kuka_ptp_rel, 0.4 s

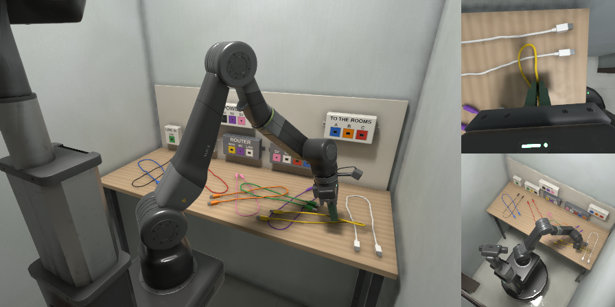R joints 38 36 94 -19 41 62, 399 -400 43, 2 -29 -96, -100 -7 0, 4. Torso joints 371. Base. Camera -345 -433 555, 81 43 -39, 46 -89 -2

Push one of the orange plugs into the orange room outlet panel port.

PTP_REL {A1 1.19, A2 2.72, A3 -0.94, A4 -0.23, A5 -1.78, A6 -0.52}
GRIP(0.2)
